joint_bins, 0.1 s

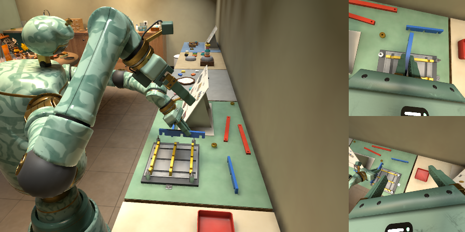R joints 32 94 32 116 -126 123 -15, 395 -448 441, 68 -2 -73, -1 -100 2, 110. L joints 92 -8 -86 73 -149 78 28, 564 -184 141, 50 -36 -79, -59 -81 0, 9. Torso joints 280. Base. Camera 159 -949 652, 36 82 -45, 91 -42 -2

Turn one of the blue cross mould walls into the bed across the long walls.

128 128 128 128 128 127 128 255 128 128 128 128 128 128 128 1 128 123 130 134
